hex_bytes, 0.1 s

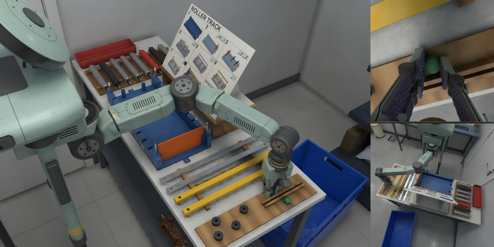R 310 1047 784, 0 100 0, 98 0 20, 20. Base. Camera 1076, 1 68 73, 100 -1 0

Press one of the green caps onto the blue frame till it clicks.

800800800800800800EA9800800800
